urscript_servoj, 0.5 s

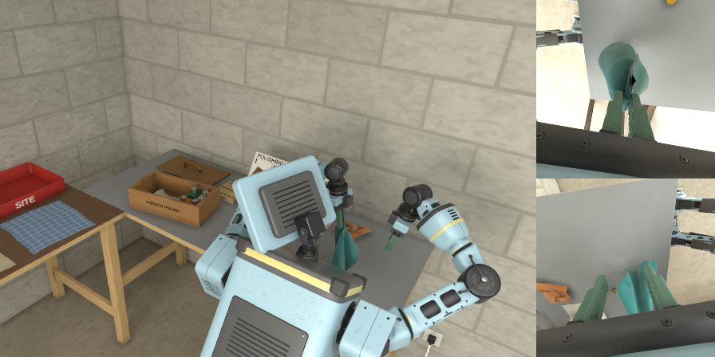R joints 148 42 -77 100 122 -103 -27, 449 -169 265, -2 22 -98, -100 -9 0, 49. L joints 142 18 -68 92 115 -102 -14, 438 14 273, -3 -25 -97, 99 -13 0, 10. Torso joints 328. Base. Camera -804 -409 1137, 75 45 -48, 54 -84 6
servoj([2.5763, 0.7334, -1.3517, 1.7476, 2.1276, -1.8028, -0.4767]) # right
rq_move(140) # right
servoj([2.4760, 0.3192, -1.1846, 1.6013, 2.0114, -1.7851, -0.2455]) # left
rq_move(232) # left
set_torso([0.328])
set_base([0.000, 0.000, 0.0000])

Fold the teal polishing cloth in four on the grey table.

servoj([2.4875, 0.7142, -1.3357, 1.6116, 2.1118, -1.7756, -0.6887]) # right
rq_move(138) # right
servoj([2.5381, 0.2888, -1.2511, 1.5059, 2.0727, -1.8429, -0.6103]) # left
rq_move(237) # left
set_base([0.000, 0.000, 0.0001])
